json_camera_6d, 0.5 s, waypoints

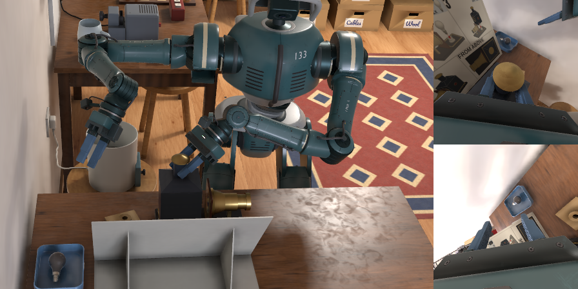R -329 41 1773, -43 90 -11, 19 20 96, 64. L -102 65 1860, -73 68 -6, -52 -50 70, 36. Base. Camera 1314, 8 -82 -56
{"right": {"position": [-0.329, 0.041, 1.773], "rotation": [-0.883, -0.391, 0.258, 0.190, 0.204, 0.960], "gripper": 0.064}, "left": {"position": [-0.102, 0.065, 1.860], "rotation": [-0.443, -0.541, -0.715, -0.517, -0.498, 0.697], "gripper": 0.036}, "base": [0.000, 0.000, 0.000]}

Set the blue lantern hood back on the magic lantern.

{"right": {"position": [-0.329, 0.041, 1.773], "rotation": [-0.883, -0.391, 0.257, 0.190, 0.204, 0.960], "gripper": 0.064}, "left": {"position": [-0.101, 0.068, 1.862], "rotation": [-0.493, -0.550, -0.674, -0.527, -0.427, 0.735], "gripper": 0.030}, "base": [0.000, 0.000, 0.000]}
